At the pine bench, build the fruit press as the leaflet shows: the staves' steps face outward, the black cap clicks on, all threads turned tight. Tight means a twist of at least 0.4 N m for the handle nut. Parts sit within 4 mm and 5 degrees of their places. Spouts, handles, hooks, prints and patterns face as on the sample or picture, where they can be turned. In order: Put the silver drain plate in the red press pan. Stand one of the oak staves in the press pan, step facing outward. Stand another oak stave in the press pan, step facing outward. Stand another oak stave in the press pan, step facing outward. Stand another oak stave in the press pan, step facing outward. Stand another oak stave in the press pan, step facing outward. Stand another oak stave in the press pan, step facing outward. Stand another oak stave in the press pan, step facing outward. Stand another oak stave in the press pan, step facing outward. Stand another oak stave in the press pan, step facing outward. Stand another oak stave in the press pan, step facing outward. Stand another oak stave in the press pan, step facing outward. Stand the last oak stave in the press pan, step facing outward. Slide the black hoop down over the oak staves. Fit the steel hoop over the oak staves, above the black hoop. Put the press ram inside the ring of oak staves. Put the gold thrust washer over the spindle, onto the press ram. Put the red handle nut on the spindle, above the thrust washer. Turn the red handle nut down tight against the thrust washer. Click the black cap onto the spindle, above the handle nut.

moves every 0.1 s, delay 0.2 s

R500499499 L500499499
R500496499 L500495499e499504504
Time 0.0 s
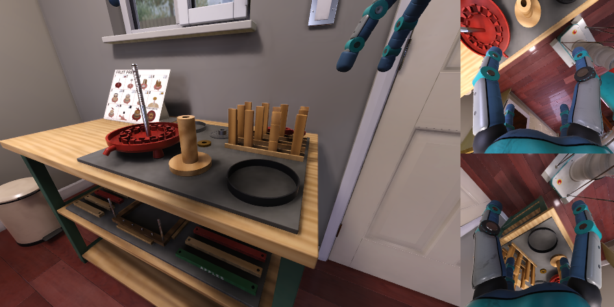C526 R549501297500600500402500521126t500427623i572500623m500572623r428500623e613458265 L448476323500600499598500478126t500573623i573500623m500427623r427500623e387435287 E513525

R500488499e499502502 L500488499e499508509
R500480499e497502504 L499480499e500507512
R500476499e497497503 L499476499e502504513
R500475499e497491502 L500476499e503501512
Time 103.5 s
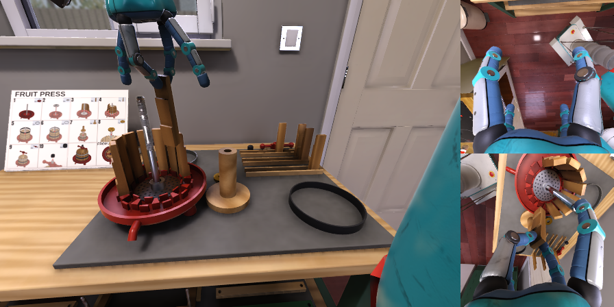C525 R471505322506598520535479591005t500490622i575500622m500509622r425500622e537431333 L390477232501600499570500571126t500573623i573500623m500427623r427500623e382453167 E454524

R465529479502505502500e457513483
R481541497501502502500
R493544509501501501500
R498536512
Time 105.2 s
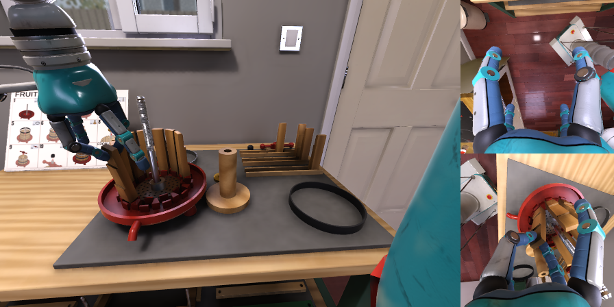C525 R452531313502598522544479587005t500490622i575500622m500509622r425500622e510444327 L390477232501600499570500571126t500573623i573500623m500427623r427500623e382453167 E454524

R500499504495501499500
R499499508492500498500m500473479
R498499511490500498500
R497499512489500498500
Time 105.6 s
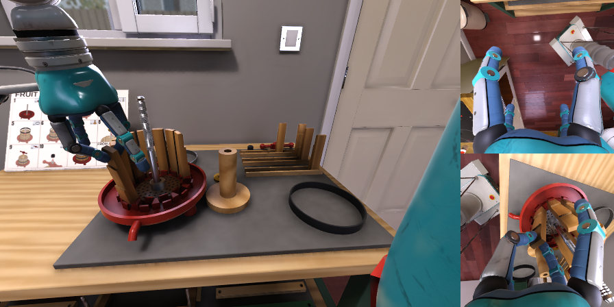C525 R453532313503598519545482588005t500490622i575500622m500509622r425500622e510445329 L390477232501600500570500571126t500573623i573500623m500427623r427500623e382453167 E454524

R497500513489499498500
R497501513489499497500
R498502510492500498500
R499503506495500499500
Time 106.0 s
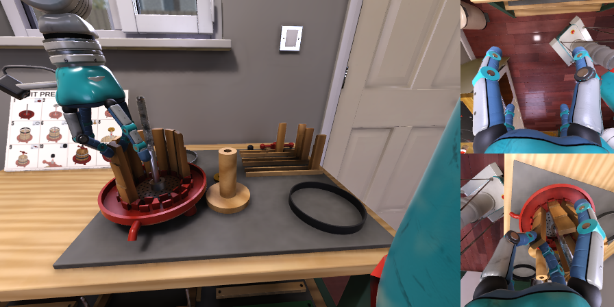C525 R451532318507600503544494590005t500490622i575500622m500509622r425500622e513451333 L390477232501600500570500571126t500573623i573500623m500427623r427500623e382453167 E454524

R499503502
R500503500
hold
hold
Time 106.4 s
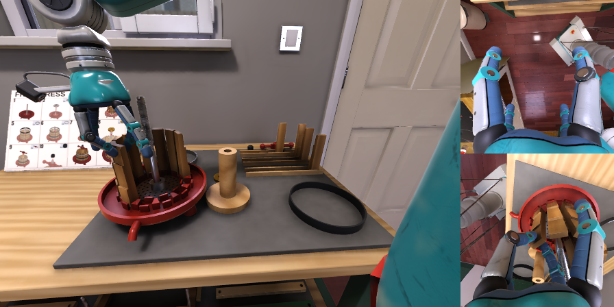C525 R450534321509599494544501590005t500490622i575500622m500509622r425500622e513456334 L390477232501600499570500571126t500573623i573500623m500427623r427500623e382453167 E454524

hold
Rt500511493m500485491
Rt500500499m500499500
Rt500498500m500501500
Rt500497500m500502500
R501499500t500497500m500503500
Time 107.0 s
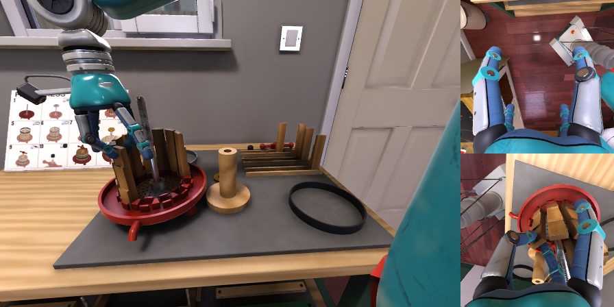C525 R450535322509599494544501590007t500489622i575500622m500510623r425500622e513456334 L390477232501600499570500571126t500573623i573500623m500427623r427500623e382453167 E454524

Rt500495500i506500497m500506500r494500497
Ri511500494m500506500r488500494
Ri515500491r487500492
Ri513500492r489500493
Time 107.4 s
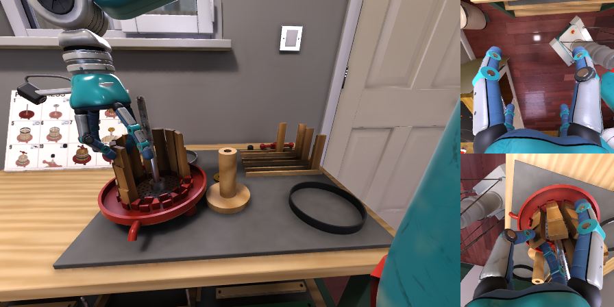C525 R450535322509599494544501590014t500485623i576500621m500513623r424500622e513456334 L390477232501600499570500571126t500573623i573500623m500427623r427500623e382453167 E454524

hold
R500491498i506500496r495500496e499494498
R499478496i505500496e500486496
R498469493
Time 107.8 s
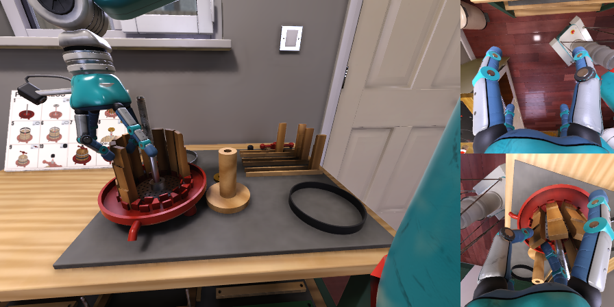C525 R450535322509599494544501590021t500482623i591500613m500517623r412500615e513456334 L390477232501600499570500571126t500573623i573500623m500427623r427500623e382453167 E454524

R497465490i503500498
R501459494r497500497
R509450503
R524457515500498500500e528478506
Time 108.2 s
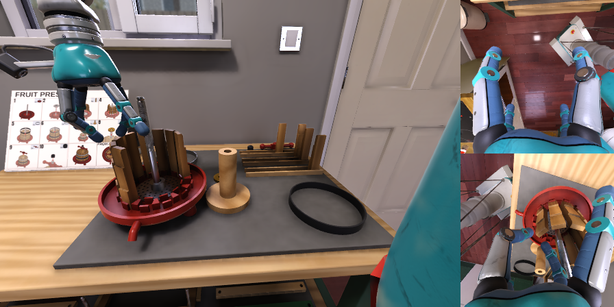C525 R449524319509599494544501590022t500482623i595500609m500518623r410500614e513449332 L390477232501600499570500571126t500573623i573500623m500427623r427500623e382453167 E454524

R542477528500494501500r496500497e544486515
R552496536500492502500e554496520
R555505539500492501500e557503519
R555509538500493501500r497500497e555507515
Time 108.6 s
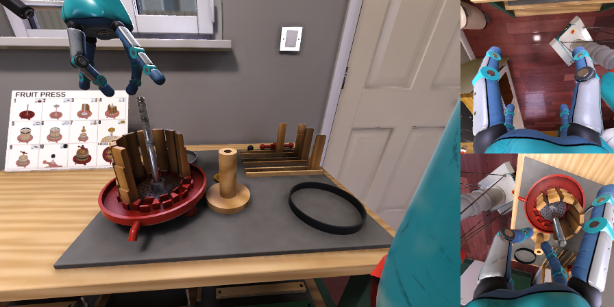C525 R459508326508600495540501592022t500482623i596500609m500518623r411500614e526441335 L390477232501600500570500571126t500573623i573500623m500427623r427500623e382453167 E454524

R555509537500493501500r497500497e555508510
R555509538500493501500r497500497e553508505
R555509538500493501500r496500496e551508501
R554509537501493501500
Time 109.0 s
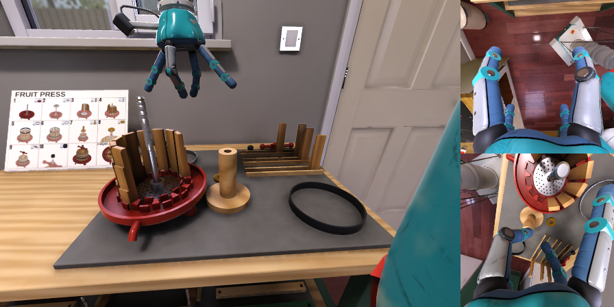C525 R483511342506600496529502596022t500482623i596500609m500518623r408500612e551443342 L390477232501600500570500571126t500573623i573500623m500427623r427500623e382453167 E454524

R554509537501493501500
R555509538501493501500
R555508538501493502500
R555508538501493502500
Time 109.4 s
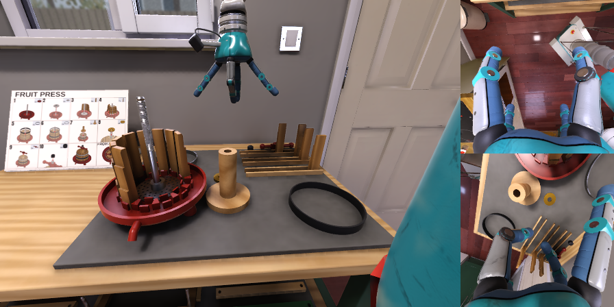C525 R507516359505600497519502598022t500482623i596500609m500518623r408500612e573447341 L390477232501600500570500571126t500573623i573500623m500427623r427500623e382453167 E454524

R554509538501493501500
R554509538501493501500
R553509538501493501500
R554509538501493501500e510503495
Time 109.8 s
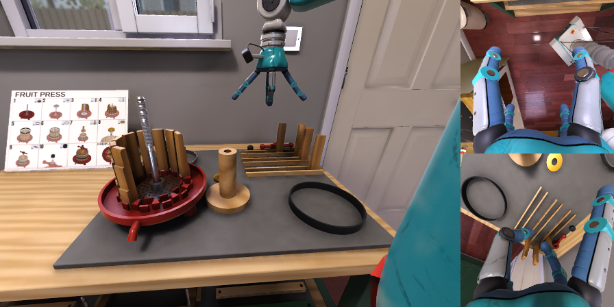C525 R531520376503600498509502600022t500482623i596500609m500518623r408500612e588452337 L390477232501600500570500571126t500573623i573500623m500427623r427500623e382453167 E454524

R553510537501492502500e505503498
R548515534501493502500
R539525527501495501500
R526530518501497500500
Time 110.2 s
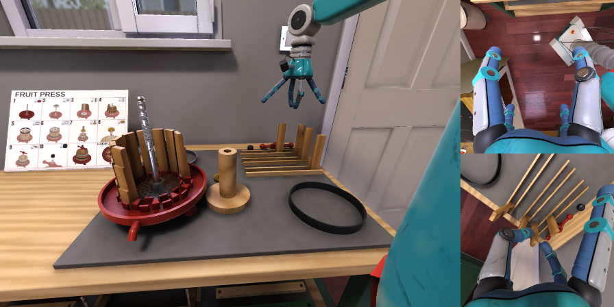C525 R554525393501600499498501600022t500482623i596500609m500518623r408500612e593454335 L390477232501600500570500571126t500573623i573500623m500427623r427500623e382453167 E454524

R510528508501498500500
R502524501
R500521499
R500516500
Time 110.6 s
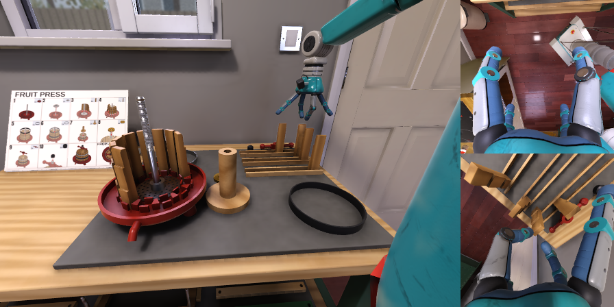C525 R566537401500600499492501600022t500482623i596500609m500518623r408500612e590459337 L390477232501600499570500571126t500573623i573500623m500427623r427500623e382453167 E454524

hold
R500500499
hold
hold
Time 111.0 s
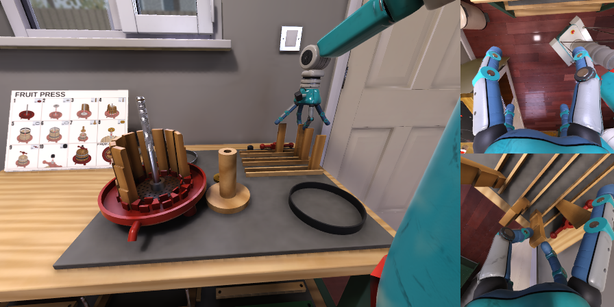C525 R566544402500600500492500600022t500482623i596500609m500518623r408500612e589461339 L390477232501600499570500571126t500573623i573500623m500427623r427500623e382453167 E454524

Rt500504500m500496500
hold
Rm500496500
Rt500504500m500495500
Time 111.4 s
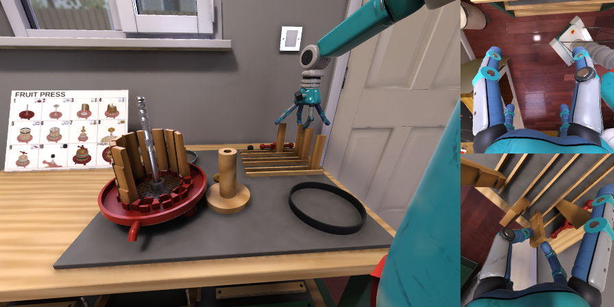C525 R566544401500600500492500600019t500484623i596500609m500516623r408500612e589461339 L390477232501600499570500571126t500573623i573500623m500427623r427500623e382453167 E454524

Rt500504500m500495500
Rt500504500m500495500
Rt500504500m500495500
Rt500507496i499500501m500489494r497500497
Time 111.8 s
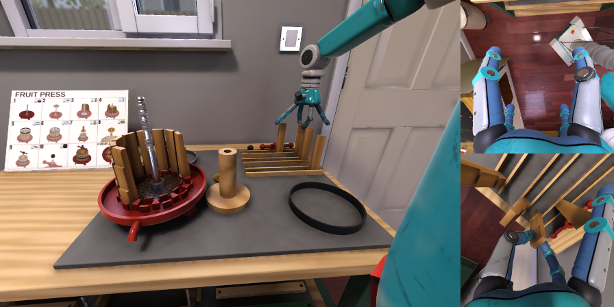C525 R566544401500600500492500600010t500488623i596500609m500512623r408500612e589461339 L390477232501600499570500571126t500573623i573500623m500427623r427500623e382453167 E454524

Rt500514490i496500503m500478484r499500499
Rt500520485i495500504m500470475r502500502
R499492499i495500504m500472477r504500503
R496480497i495500504m500472479r504500503
R486475490501500501500t500520487i495500504r504500503
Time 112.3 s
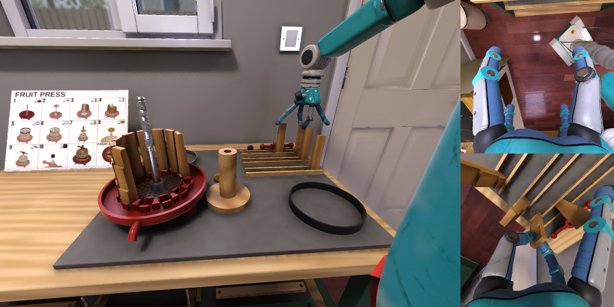C525 R566544401500600500492500600006t500490622i593500611m500509622r409500613e589461339 L390477232501600499570500571126t500573623i573500623m500427623r427500623e382453167 E454524

R470479480502500501500i494500504r504500503
R457483473502500502500i494500504r503500502
R450484469502500502500i494500504e501489496
R447484467502500502500i494500503m500472478
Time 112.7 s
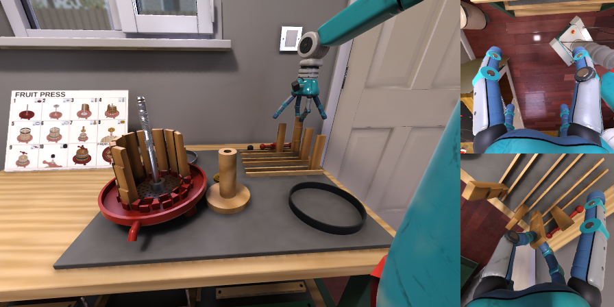C525 R559536397499600501492499600005t500490622i588500615m500509622r414500617e592457336 L390477232501600499570500571126t500573623i573500623m500427623r427500623e382453167 E454524

R447484467502500503500
R448484467502500503500
R448483468503500503500i496500502
R448484466503501503500
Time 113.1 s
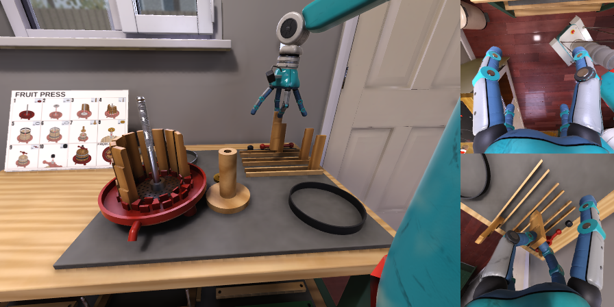C525 R536529383495600505492495600005t500490622i580500620m500509622r417500619e591454336 L390477232501600499570500571126t500573623i573500623m500427623r427500623e382453167 E454524

R450484463502501503500e478490507
R454484459502500502500
R457483455503500502500
R461484452503500503500
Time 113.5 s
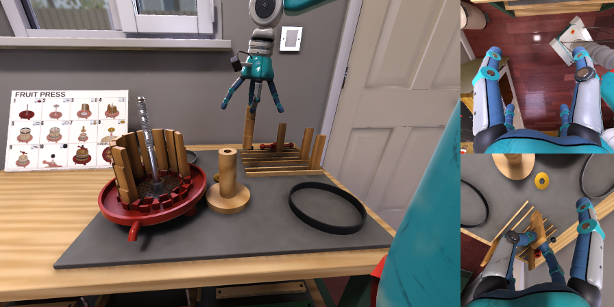C525 R513523369491599509493490599005t500490622i577500621m500509622r418500619e584451338 L390477232501600499570500571126t500573623i573500623m500427623r427500623e382453167 E454524

R464484450502500503500
R466484448502500503500e469486502
R466484448503500503500e464483500
R465484447503500503500e459484499
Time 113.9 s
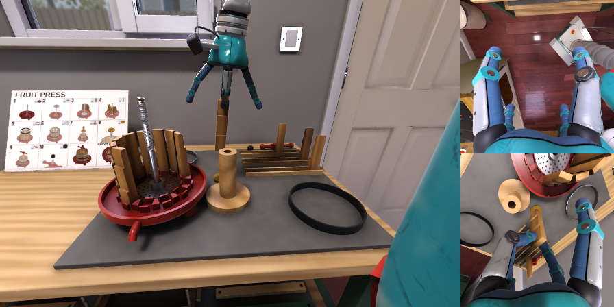C525 R495516348487598514493485599005t500490622i577500621m500509622r418500619e573447341 L390477232501600499570500571126t500573623i573500623m500427623r427500623e382453167 E454524

R466484447502500503500e453484495
R465490450502500503500
R463500453503501503500
R468518467502501502500
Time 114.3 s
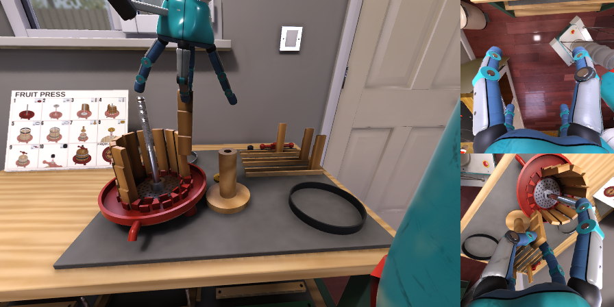C525 R480510325483597518493481598005t500490622i577500621m500509622r418500619e555439340 L390477232501600499570500571126t500573623i573500623m500427623r427500623e382453167 E454524

R478536490501500501500
R488543505
R493537508500500501500e486520504
R496523505
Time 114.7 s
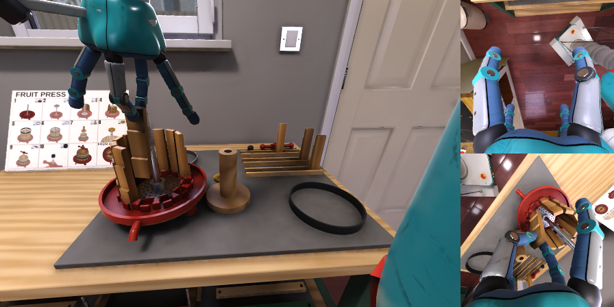C525 R466517312481596521494478597005t500490622i577500621m500509622r418500619e534440338 L390477232501600500570500571126t500573623i573500623m500427623r427500623e383453167 E454524

R499508501
R501501500
hold
hold
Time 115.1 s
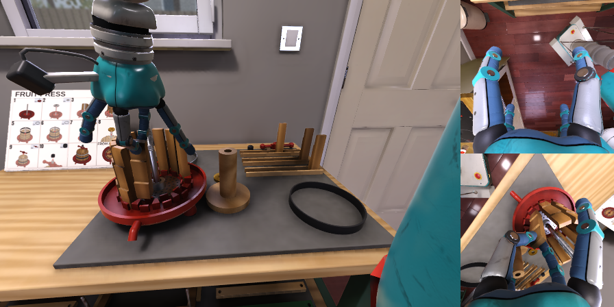C525 R464529314480596521495478597005t500490622i577500621m500509622r417500619e530446339 L390477232501600500570500571126t500573623i573500623m500427623r427500623e382453167 E454524

R501501499500500501500
R502505498500499502500
R503505498500499502500
R502502498
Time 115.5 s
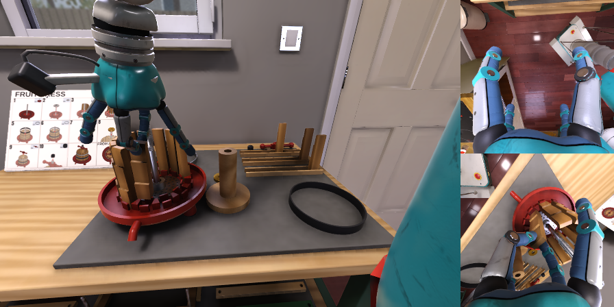C525 R464529314480596521495478597005t500490622i577500621m500509622r417500619e530447339 L390477232501600500570500571126t500573623i573500623m500427623r427500623e382453167 E454524

R502500498
R503499497
R503499498499500499500
R501498499498500499500
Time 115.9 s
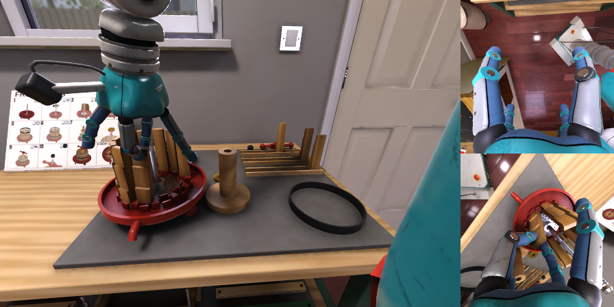C525 R465531313478595520494478597005t500490622i577500621m500509622r417500619e530448340 L390477232501600499570500571126t500573623i573500623m500427623r427500623e382453167 E454524

R497498502496500497500
R494499505494500494500
R492500508493500493500
R492500509492500493500
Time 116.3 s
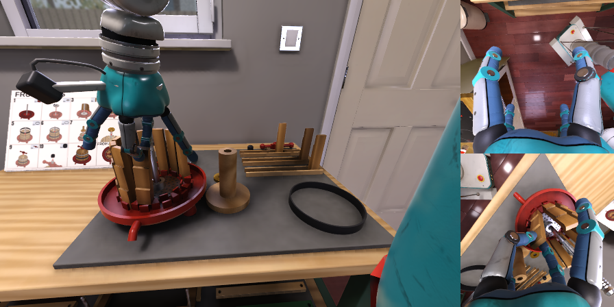C525 R465531313480597517494481598005t500490622i577500621m500509622r417500619e530448340 L390477232501600499570500571126t500573623i573500623m500427623r427500623e382453167 E454524

R491500509491500492500
R491500509492500492500
R493502507494500495500
R495503504496500497500
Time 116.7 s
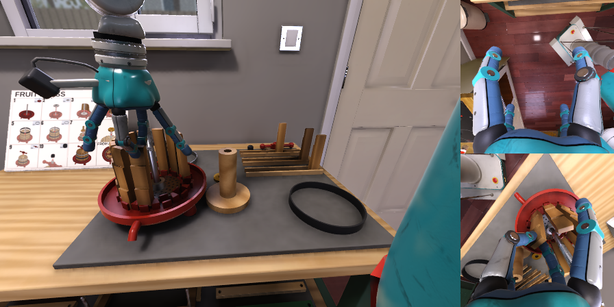C525 R461532317492600506492494600005t500490622i577500621m500509622r417500619e528451340 L390477232501600499570500571126t500573623i573500623m500427623r427500623e382453167 E454524

R498503502
R500503501
hold
hold
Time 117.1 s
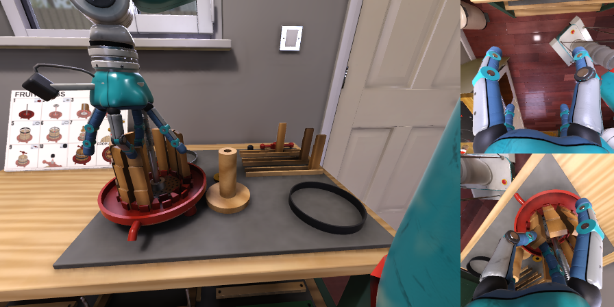C525 R459534319498600499492501600005t500490622i577500621m500509622r417500619e525455340 L390477232501600499570500571126t500573623i573500623m500427623r427500623e382453167 E454524

hold
Rt500511494i499500500m500485491r499500499
Rt500501500i501500500m500499500r499500500
Rt500498500i501500500m500501500
Rt500497500i501500500m500502500r499500499
Rt500496499i499500500m500503499
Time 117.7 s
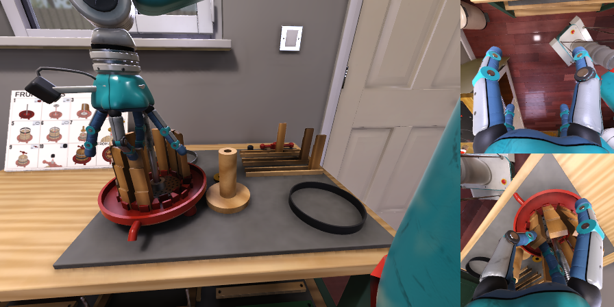C525 R459534320498600499492501600007t500490623i576500622m500510623r418500620e525455340 L390477232501600499570500571126t500573623i573500623m500427623r427500623e382453167 E454524

Rt500495500i505500497m500506500r496500497
Ri510500494r491500494
Ri515500490r489500492
R500492498i513500492r490500493e499494498
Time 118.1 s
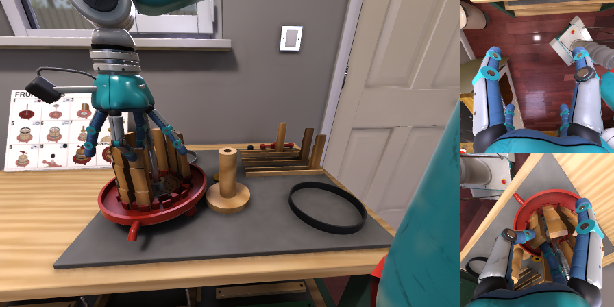C525 R459534320498600499492501600014t500485622i577500621m500513622r417500619e525455340 L390477232501600499570500571126t500573623i573500623m500427623r427500623e382453167 E454524

R501480496i509500493e500486496
R505474495500496500500i506500495e508486499
R512478497500491500500i504500497r497500497e513490502
R520488507500483500500r498500498
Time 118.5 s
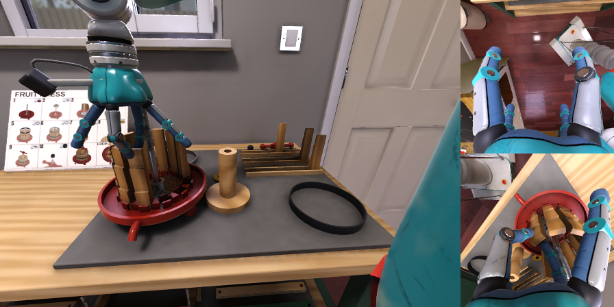C525 R459531319498600499492501600021t500483623i592500612m500517623r407500611e525452339 L390477232501600499570500571126t500573623i573500623m500427623r427500623e382453167 E454524

R530497520500473500500
R536503529500467500500
R537504531500465501500
R537503531500465501500e541504506
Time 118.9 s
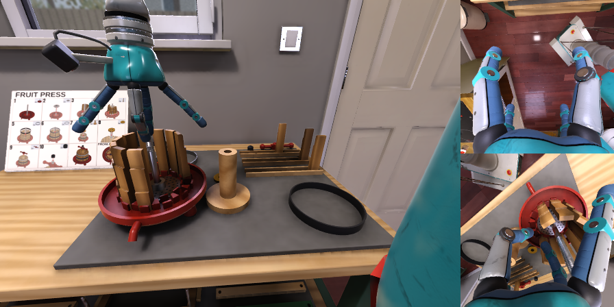C525 R467526323498600499467501594021t500483623i596500608m500517623r404500609e535450342 L390477232501600500570500571126t500573623i573500623m500427623r427500623e382453167 E454524

R537503531501465500500
R538503531501465500500
R538503531500465500500
R538503529500465500500
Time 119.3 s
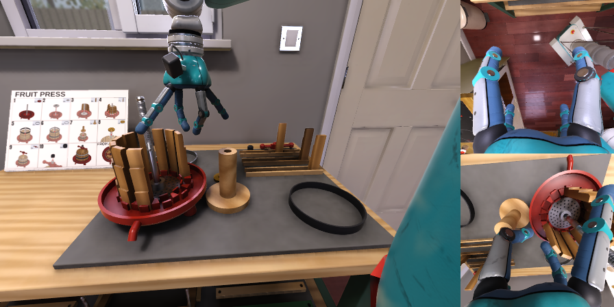C525 R483528336498600498424500565021t500483623i596500609m500517623r404500609e553453345 L390477232501600499570500571126t500573623i573500623m500427623r427500623e382453167 E454524

R538504528501465500500
R539504526501465501500e533500493
R541503523500465501500
R543503519500464500500
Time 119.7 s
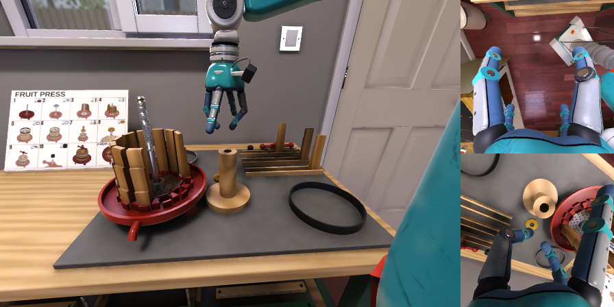C525 R500530350499600497402499518021t500483623i596500609m500517623r404500609e570455344 L390477232501600500570500571126t500573623i573500623m500427623r427500623e382453167 E454524

R544503516501464500500
R545503513501465501500
R546503511501465501500
R547503510501465500500
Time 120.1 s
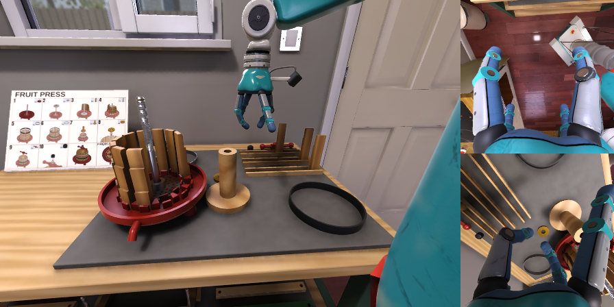C525 R518532359500600497406499466021t500483623i596500609m500517623r404500609e584455339 L390477232501600499570500571126t500573623i573500623m500427623r427500623e382453167 E454524

R547504510501465500500
R547504510501465500500
R548503510501465500500
R547503510501465501500
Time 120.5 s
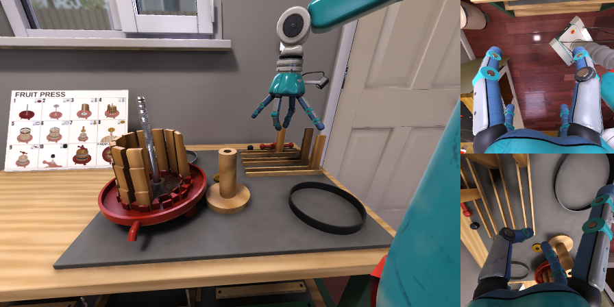C525 R538534364500600498436498423021t500483623i596500609m500517623r404500609e598455332 L390477232501600499570500571126t500573623i573500623m500427623r427500623e382453167 E454524

R547503510501465501500
R541506509501469500500
R530510507501477500500
R518514504501485500500
